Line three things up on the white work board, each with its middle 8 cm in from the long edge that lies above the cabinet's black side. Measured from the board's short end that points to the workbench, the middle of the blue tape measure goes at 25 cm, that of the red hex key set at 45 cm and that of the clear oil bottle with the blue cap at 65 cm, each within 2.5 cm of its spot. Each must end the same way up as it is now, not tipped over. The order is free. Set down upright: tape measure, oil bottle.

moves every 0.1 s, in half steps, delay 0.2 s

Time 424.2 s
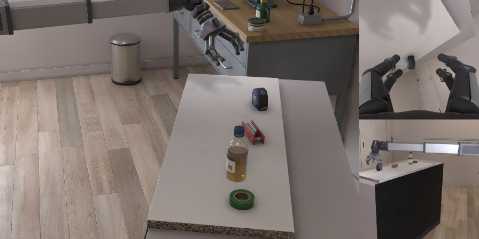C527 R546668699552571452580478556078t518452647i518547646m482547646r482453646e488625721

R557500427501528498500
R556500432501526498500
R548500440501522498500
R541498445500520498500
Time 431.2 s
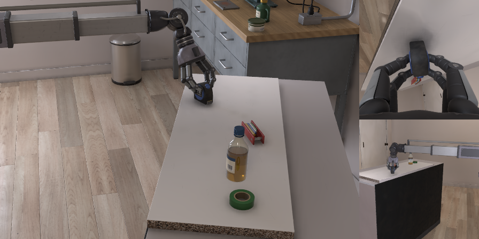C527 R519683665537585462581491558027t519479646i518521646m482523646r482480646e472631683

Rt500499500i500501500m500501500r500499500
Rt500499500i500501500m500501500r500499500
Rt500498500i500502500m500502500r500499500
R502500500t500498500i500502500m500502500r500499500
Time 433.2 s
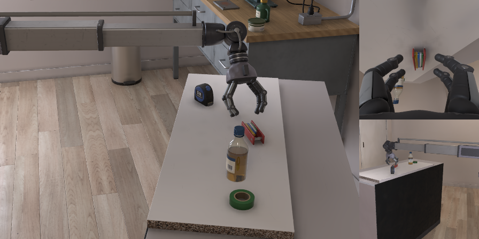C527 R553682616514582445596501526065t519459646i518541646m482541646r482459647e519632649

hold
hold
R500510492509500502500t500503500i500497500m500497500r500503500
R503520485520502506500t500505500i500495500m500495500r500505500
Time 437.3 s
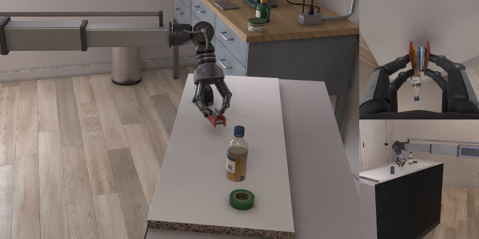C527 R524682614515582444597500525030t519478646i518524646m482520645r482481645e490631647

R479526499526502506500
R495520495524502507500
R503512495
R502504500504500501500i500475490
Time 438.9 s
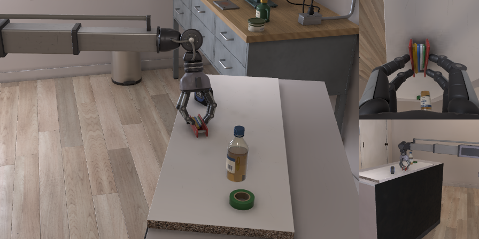C527 R514689614509593465597500525039t519474646i518528647m482523645r482478645e484632635

R526482416480494494500t500485500i500515500m500516500r500484500
R530478407480494492500i500509500m500510500r500491500
R533478404480494492500
R538476405480494492500
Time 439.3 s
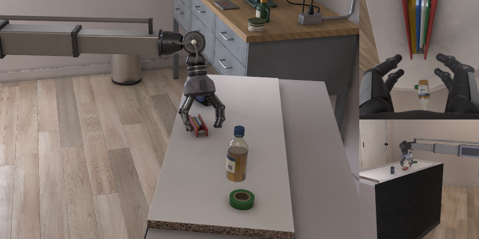C527 R519686598513588454596500528076t519455646i518546647m482545647r482454647e486632627

R538476407480494494500
R534478418482496494500
R529482432487496495500
R524484445489496496500
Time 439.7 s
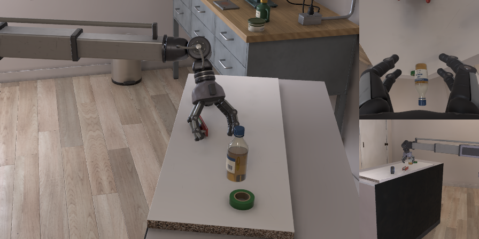C527 R527681577520580443595500533083t519450646i518550647m482550647r482450647e490632615

R513490468493498497500
R504496489
hold
hold
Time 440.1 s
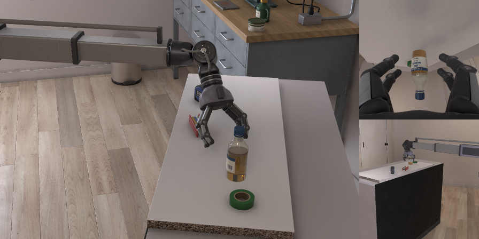C527 R532677565523574437594500535083t519450646i518550647m482550647r482450647e493632607

R506500482t499504500i500498500m500497500r500503500
R514502462502500500500t499507500i500495500m500495500r500505500
R521504448r500505500
R522504446502500501500t500503500i500495500m500495500r500505500
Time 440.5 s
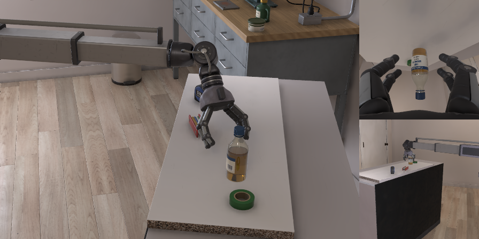C527 R533677562523574437594500535081t519452646i518549647m482549647r482451647e493632606

R519504448502500501500i500495500m500495500r500505500
R515504458502500501500t500504500i500495500m500495500r500505500
R510502471i500495500m500495500r500505500
R506502482t500505500i500495500m500495500r500505500
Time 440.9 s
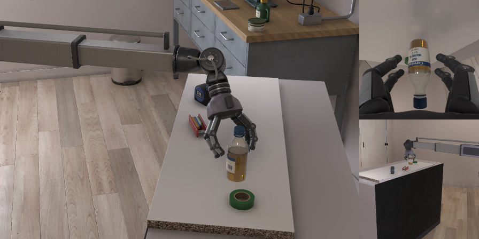C527 R537678551523576439594500535070t518457646i518543647m482543647r482457647e498632595

R502500491t500505500i500495500m500495500r500505500
Rt500505500i500495500m500495500r500505500
Rt500505500i500495500m500495500r500505500
Rt500505500i500495500m500495500r500505500
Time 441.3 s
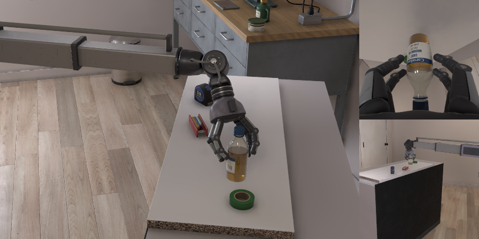C527 R538678547522576439594500535059t518463646i518537647m482537647r482463647e500632590

Rt500504500i500495500m500495500r500505500
Rt500504500i500495500m500495500r500505500
Rt500504500i500500499m500495500r500505500
Rt500499500i500501500m500499500r500501500
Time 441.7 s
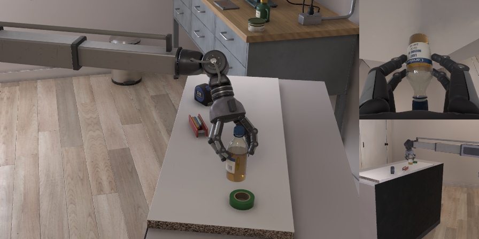C527 R538678547522576439594500535048t518469646i518533647m482532647r482468647e500632590

Rt500504499i500491498m500492498r500508498
Rt500510498i500482496m500484496r500515496
Rt500515496i500477494m500478494r500521494
Ri500480494m500480494r500521494
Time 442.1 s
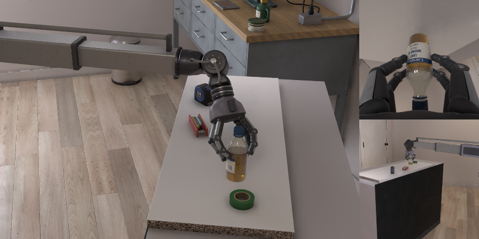C527 R538678547522576439594500535046t518470646i518532646m482530647r482470647e500632590

hold
Ri500481495
R499492504495500497500m500482495
R498482511488500494500
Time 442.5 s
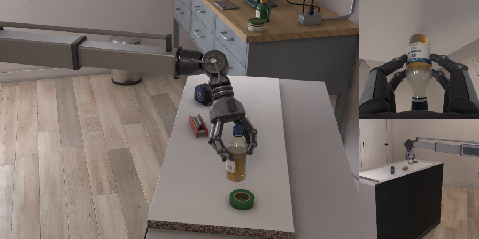C527 R538678547522576439594500535043t518471646i518530646m482528646r482471646e500632590

R495472513482500494500
R495470513480500494500
R496480509488500494500
hold
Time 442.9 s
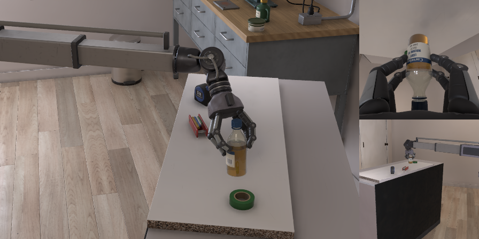C527 R538674549525569432594500535043t518471646i518530646m482528646r482471646e498632595

hold
R500498500
R496498501
R476496512498500500500
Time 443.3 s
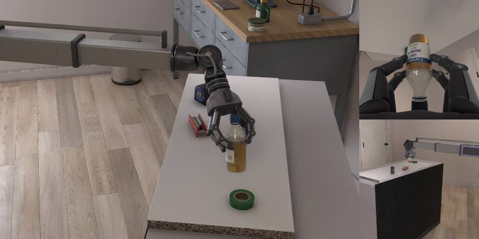C527 R537672550526566430594500535043t518471646i518530646m482528646r482471646e497632598

R451496526
R430496537498498500500
R421498541500498500500
R419504541502498501500
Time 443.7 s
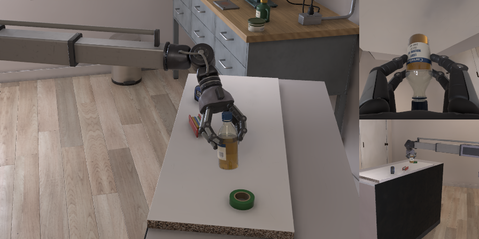C527 R530672554526565429594500535043t518471646i518530646m482528646r482471646e491632601

R423508540507498503500
R436518533511498504500
R454524521516500507500
R477524507516500507500
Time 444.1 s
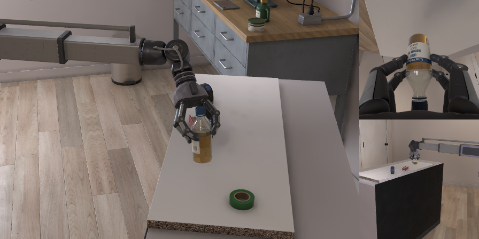C527 R513673563527568432593500537043t518471646i518530646m482528646r482471646e474631608

R495516497511500504500
R501510496
R501504498502500501500
hold
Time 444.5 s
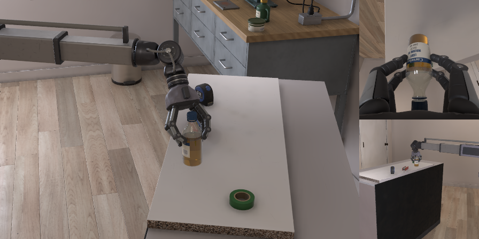C527 R509677564525575439593500537043t518471646i518530646m482528646r482471646e469631607

hold
R500504498t500510497i500485496m500486496r500515496
R501504498502500501500t500503499i500495499m500495499r500505499
Rt500499500i500501500m500501500r500499500
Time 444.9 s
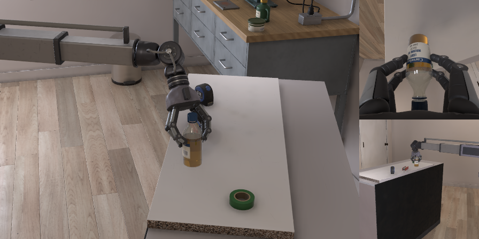C527 R509678564524576439593500537043t518471646i518530646m482528646r482471646e469631606

R500500500t500499500i500501500m500501500r500499500
Rt500498500i500501500m500501500r500499500
R499502502t500498500i500502500m500502500r500498500
R498500509t500494500i500505500m500506500r500495500
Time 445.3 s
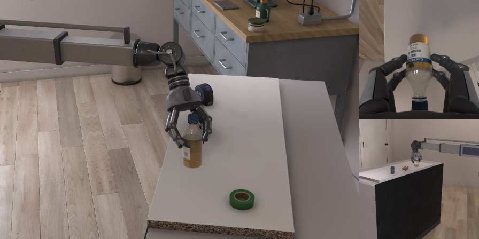C527 R509678564524576440593500537047t518469646i518532646m482530646r482469646e470631605

R492498520t500489500i500511500m500514500r500488500
R480496546498500499500t500485500i500515500m500517500r500482500
R469494569495498497500t500483500i500518500m500518500r500481500
R461492569493496497500t500482500i500519500m500518500r500482500
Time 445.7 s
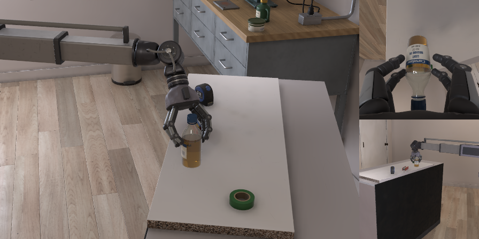C527 R508678567524576440593500537062t518461646i518539646m482539647r482461647e469631607

R453490554491494498500t500485501i500519500m500518500r500483500
R446486541489490496500t500482500i500519500m500518500r500483500
R440480534488486494500t500487501i500515500m500516500r500485500
R435478528488484493500
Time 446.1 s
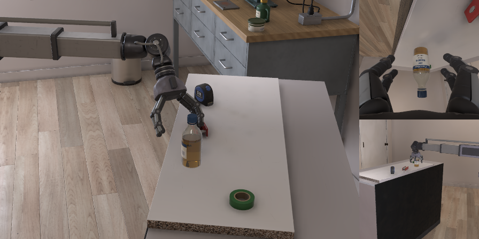C527 R499676580528572437592500540106t518439647i518562647m482561647r482439647e459632620

R433478522488482493500t500494500
R437478519486482493500r500499500
R441478518488484493500t500498499
R450480516490486492500
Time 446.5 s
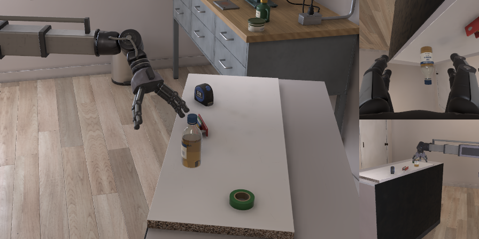C527 R485671586539565435586500552126t518426647i518574647m482574647r482426647e439631628

R460484513490490494500
R477490507495494497500
R494498501498498499500
hold
